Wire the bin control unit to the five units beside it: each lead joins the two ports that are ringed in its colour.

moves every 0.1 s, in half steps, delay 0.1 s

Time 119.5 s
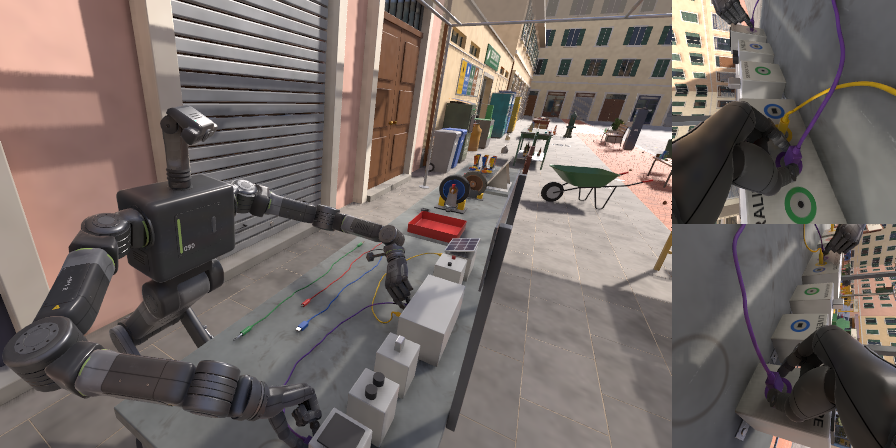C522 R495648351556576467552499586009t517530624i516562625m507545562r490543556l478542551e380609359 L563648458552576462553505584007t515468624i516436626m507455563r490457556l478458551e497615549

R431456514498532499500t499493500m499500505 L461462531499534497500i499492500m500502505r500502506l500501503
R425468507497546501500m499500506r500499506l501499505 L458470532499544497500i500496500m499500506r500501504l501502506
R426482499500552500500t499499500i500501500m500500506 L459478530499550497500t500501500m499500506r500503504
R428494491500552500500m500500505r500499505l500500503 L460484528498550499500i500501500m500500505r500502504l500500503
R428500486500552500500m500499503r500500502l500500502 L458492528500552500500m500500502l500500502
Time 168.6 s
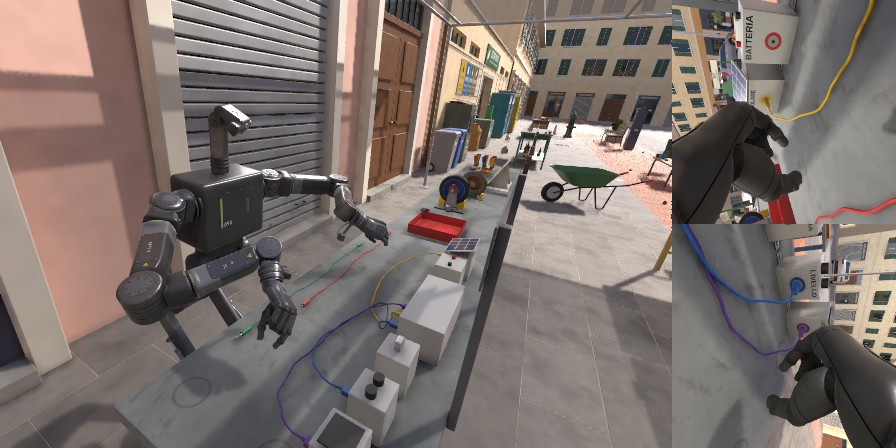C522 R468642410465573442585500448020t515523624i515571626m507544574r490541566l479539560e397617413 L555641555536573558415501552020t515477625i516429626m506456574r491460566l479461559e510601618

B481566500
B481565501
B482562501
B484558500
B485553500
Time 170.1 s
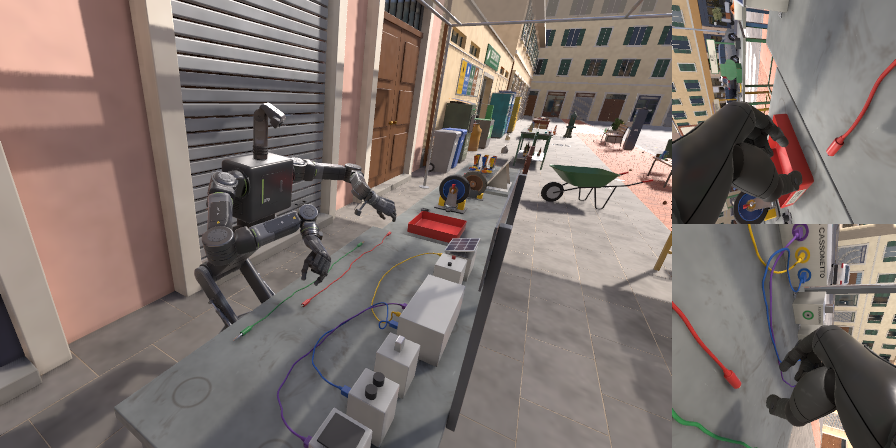C522 R488642475465573442585500448020t515523624i515571626m507544574r490541566l479539560e416617478 L575641620536573558415501552020t515477625i516429626m506456574r491460566l479461559e530601683

hold
hold
hold
hold
R496504498t501501500i500498500 L498504499t500499500i500501500
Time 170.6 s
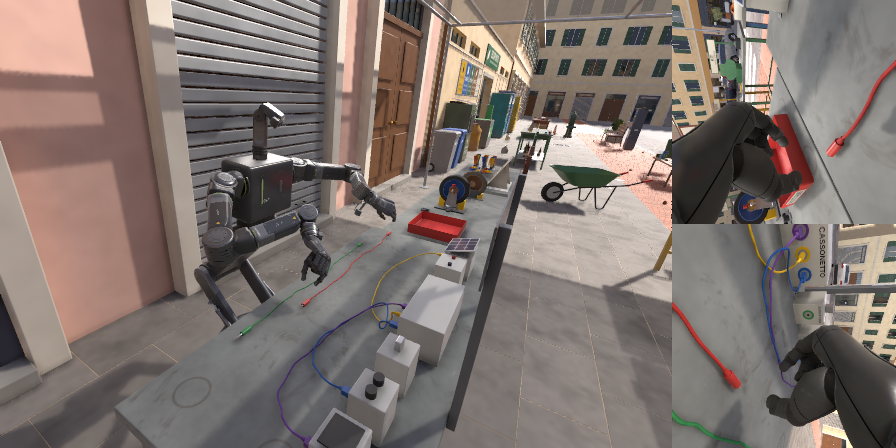C522 R488642476465573442585500448020t515523624i515571626m507544574r490541566l479539560e416617478 L575641620536573558414501552020t515477625i516429626m506456574r491460566l479461559e530601683

R493536497t500502500i500497500 L503536499t500498500i500503500
R488570493t501507499i501492498m500500499l500500499 L506570501500502500500t500494499i500506499r499500499
R488580493t500502500i500497500m499500500l501500500 L507580503t500497500i500502500r499500500
R490568493t500504499i500495499 L506568502500502500500t500496499i500504499
R492548494t501509498i501490498m500500498r500500498l500500498 L503550503t501490498i501510498m500500498r500500498l500500498
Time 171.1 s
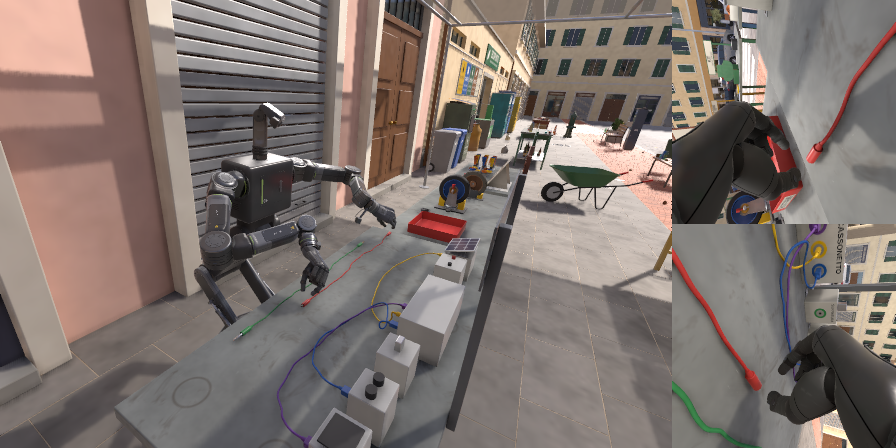C522 R486655474465573442585500448013t515527624i516565625m506543574r490541566l479539559e412623479 L577655620536573558415500553014t515473624i516432625m506456574r490460566l479461559e529607683

R493534495t499500500i499501500m500500501r500500501l499500500 L500534504t500498500i500502500m499500500r501500500l500501500
R496516498t499497501l500500501 L501516503t500494499i500506499m500500499r500500498l500500499
R497506501 L499504502t499505501i499495501m500500501r500500501l500500501
Lt500505501i499495501m500500501
Rt501502501i500499501 Lt500502501i499498501
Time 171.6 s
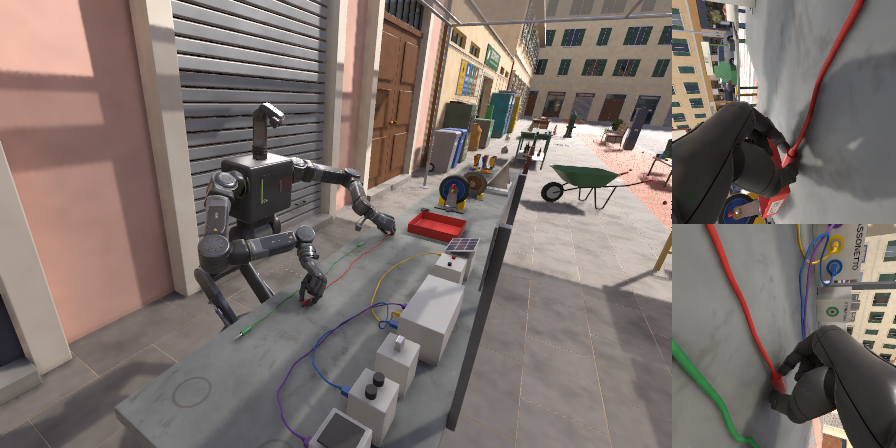C522 R486661474465573442585500448011t514528624i515564625m506544575r490541566l479539560e411624480 L577661621536573558415500553005t515467623i516439624m506456573r490460565l479461558e529609682

Rt501505500i500497500 Lt500496501i500502501
Rt501506500i501496500 Li500504500
Rt501506500i501494500 Lt501494500i501506500
Rt501505500 Lt501494500i501507500
Rt501505500i501493500 Lt501494500i501506500
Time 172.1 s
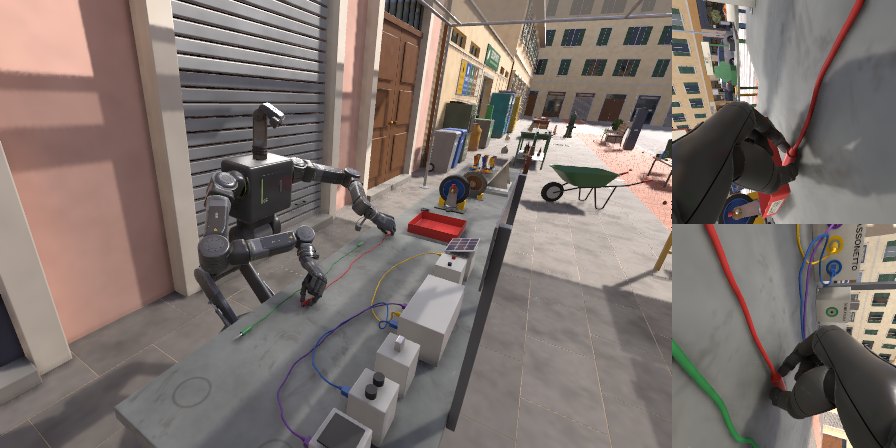C522 R486661474465573442585499448004t515534625i515562626m506543575r490541567l479539560e411624480 L577661621537573558415501553003t514466625i515438626m506456574r490460566l479461559e529608683

Ri501492499 Lt501496499i501505499
Rt500505498i501492497m500500499r500500499l500500499 Lt501490496i502512496m500500498r500500498l500500499
Rt501512496i502486495m500500497r500500497l500500498 Lt502483493i503518492m500500497r500500497l501500497
Rt502519493i504480492l501500497 Lt502481493i503520492m500500497
Rt502519493i504479492m500500497r500500497 Lt502480493m500500497r500500497l501499497
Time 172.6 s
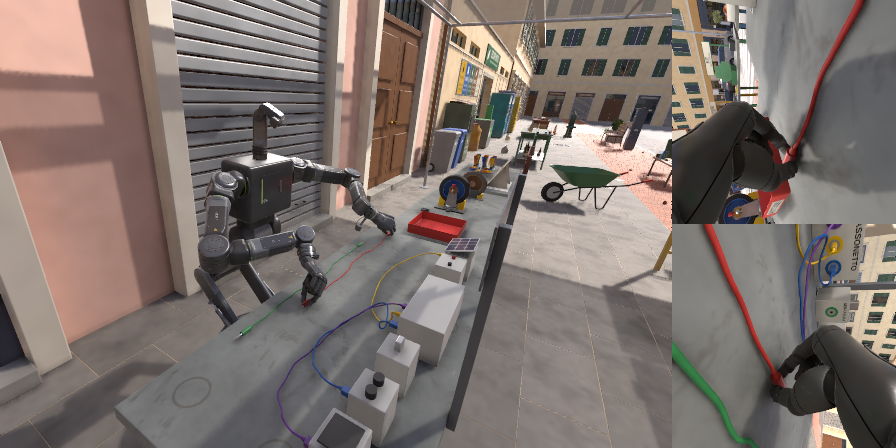C522 R486661474465573441585499448001t515536624i515560626m506544573r490541565l479539559e411624480 L577661621537573558415501553000t515464624i516441626m506456572r490460564l479461557e529608683

Rm500500497r500500497l501500497 Lm500500497r500500497
Rm500500497 Lm500500497l500500498
R497504501m500500497r500500497l500500498 Li504520492m500500497r500500497l500500498
Rm500500497r500500497l500500498
Lm500500497r500499497l500499498
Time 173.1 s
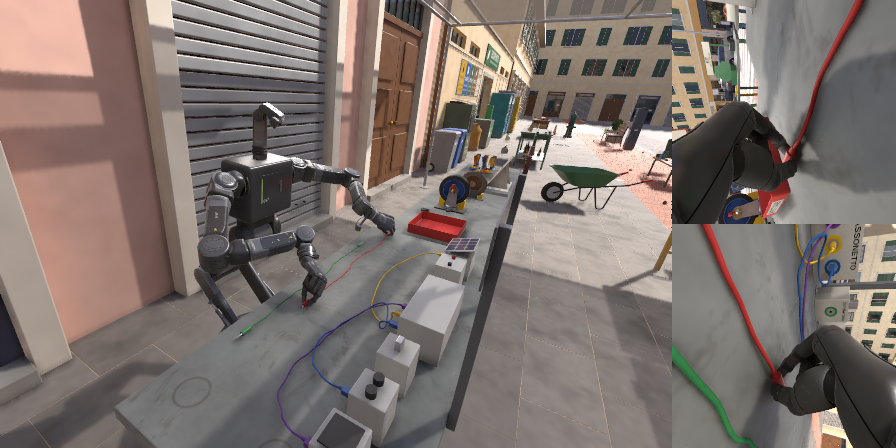C522 R486660473465573441585499448000t515537624i517560626m506544568r491540560l479539555e411624480 L577661621537573558415501553000t515463624i516441626m506456568r490460560l479460554e529608683

R498484504502494501500m500500497r499501497l500501498 L497478497499506502500
R499446506502482501500e487468486 L494438493499518502500t503482493m500500497l500499498e495468522
R506418511502466501500t502515495i501481493m500500497l500501498e477452477 L490408483500532500500t503484494i501518493m500500497r500499499e490456533
R512418518500454500500t503513496i501483494m500501498r500501498l500501499 L481412468500546500500t502490497i499512496m500499498l500499499e488460532
R522436529500448500500t502508498i501489497m500501498l500501499 L476434450499554502500t502492498i500510497r499499499
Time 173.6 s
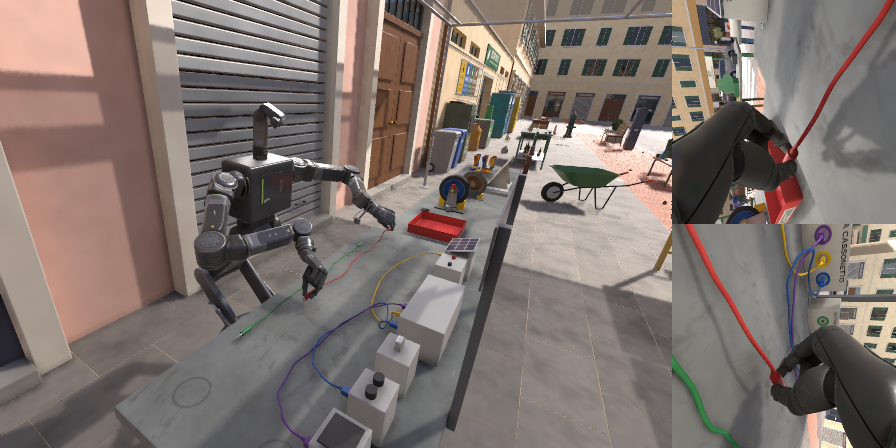C522 R487650475474573437593500462000t515536624i516559626m506544564r490541557l479540552e407617476 L577649618545573551424500565000t515464624i517441626m506456563r490459557l478459551e527602688

R533452536502446501500t502511496i502488496r500501499l500501499 L475456437499556502500t502490497i501511497r499499499
R543466542502444501500t501514495i502486495r500502499 L473474427499556502500t502488496i502513496
R548478545502444501500t501516494i502485494 L472484423500556500500t502485495i502514495r500499499
R551486548503446499500t502517494i503483494 L471488420500556500500t502484494i503516494
R551490548503446499500t502519493i503482493 L470490422499556502500t502482493i503518493
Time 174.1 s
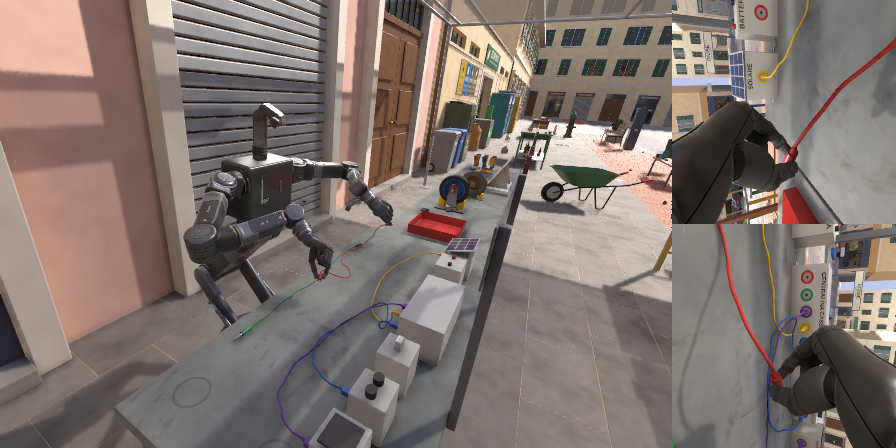C522 R498640485506574433600501509001t516536624i516559626m506545563r490543555l478542551e405613475 L571640600563573525464499593001t515464625i516441626m506455563r490457556l478458551e527600688

R550490545501444498500t502520492i504481492 L472490423499556502500t502480492i503519492
R549490543501446498500 L474492424499554502500e512490483
R548490545503446499500t502519493 L474492424499556502500e514484478
R550490545502446501500 L476490424499556502500t503481493
R551492544502444501500 L476490424499556502500
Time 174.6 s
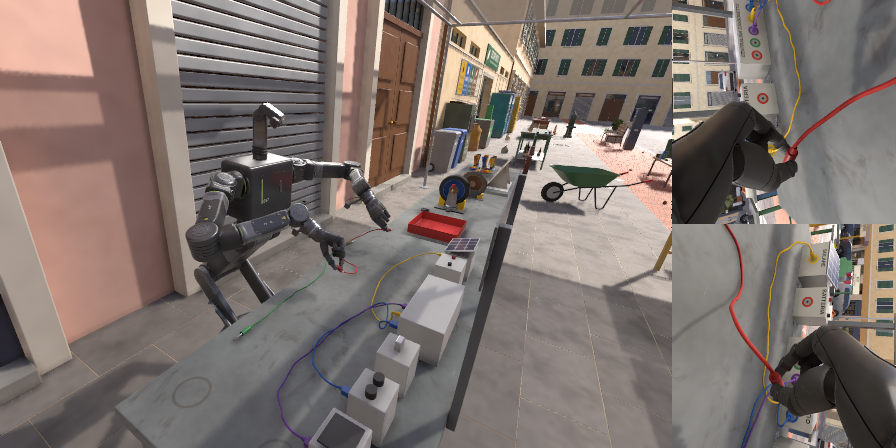C522 R513638497536575444584500555000t515537624i520559626m506545563r490543555l478542551e408611475 L564638579566575492513499599001t515464624i516441626m506455563r490457556l478458551e530597683

R551490544502444501500e532480501 L476490424499556502500
R551488544501452498500t505519493i499480492e541482505 L475488422498548499500
R554488547501462498500e554490512 L474488419498534499500
R554490547501474498500e560496517 L472490423500522500500t502484494i503516494
R553490544t506519493i502480492 L475490431t502485495i503515495
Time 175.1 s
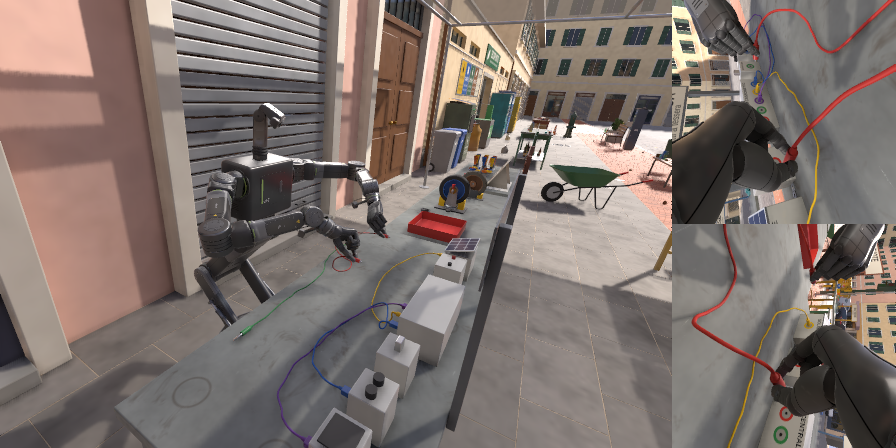C522 R528636509555575464555500584000t515536624i516559626m506545563r490543555l478542551e420607477 L558636557557575467550500586001t515464624i516441626m506455563r490457556l478458551e536595668

R537494535 L482494451t501491497i501509497m500500499
R516494518500500500500t502513495i502486495 L491494476i501509497
Rt499509497i501491497
hold
L497498501498500499500
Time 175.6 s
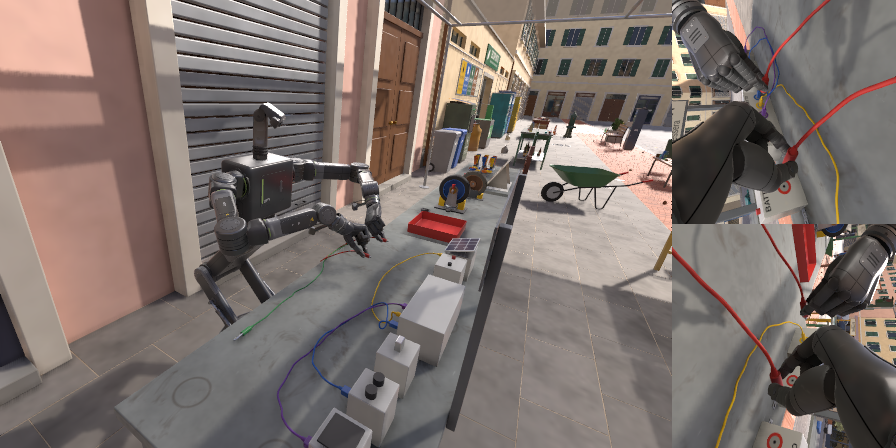C522 R535635515557575466552500585001t518536624i516559626m506545563r490543555l478542551e426607479 L555635549556575466552500585002t515464624i516441626m506455562r490457556l478458551e537595662

hold
hold
B501500500
B507498500
B519495500
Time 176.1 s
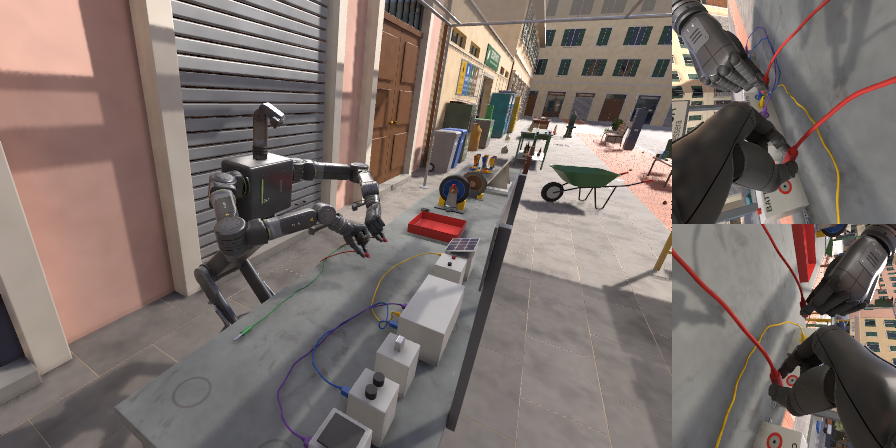C522 R535635515557575466552500585002t517536624i516559626m506545563r490543555l478542551e427607478 L555635548557575465552500585002t515464624i516441626m506455562r490457556l478458551e538595661

B532492500
Rt499509497i502490497 B543490500
B549489500
B552488500
B549488500
